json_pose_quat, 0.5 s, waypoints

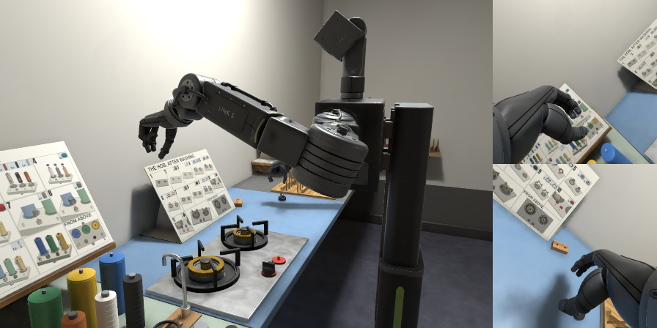R 397 -481 127, 1 1 -100, 99 -14 0, 50, tips 13 8 104, 20 71 105, 5 71 105, -8 34 56, -18 33 50. L 439 379 406, 34 -9 -94, -90 24 -35, 22, tips 13 -22 104, 20 -56 105, 5 -56 105, -8 -34 55, -18 -33 50. Base. Camera -47 1081 555, 35 -91 -21, -93 -36 0
{"right": {"position": [0.397, -0.481, 0.127], "rotation": [0.004, -0.755, -0.655, -0.007], "gripper": 0.050, "thumb": [0.013, 0.008, 0.104], "index": [0.020, 0.071, 0.105], "middle": [0.005, 0.071, 0.105], "ring": [-0.008, 0.034, 0.056], "little": [-0.018, 0.033, 0.050]}, "left": {"position": [0.439, 0.379, 0.406], "rotation": [0.110, -0.599, 0.781, -0.140], "gripper": 0.022, "thumb": [0.013, -0.022, 0.104], "index": [0.020, -0.056, 0.105], "middle": [0.005, -0.056, 0.105], "ring": [-0.008, -0.034, 0.055], "little": [-0.018, -0.033, 0.050]}, "base": [0.000, 0.000, 0.000]}

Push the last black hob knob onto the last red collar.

{"right": {"position": [0.401, -0.566, 0.115], "rotation": [0.003, -0.892, -0.452, 0.000], "gripper": 0.051, "ring": [-0.008, 0.034, 0.055]}, "left": {"position": [0.440, 0.379, 0.406], "rotation": [0.109, -0.599, 0.781, -0.139], "gripper": 0.021, "middle": [0.005, -0.057, 0.105]}}
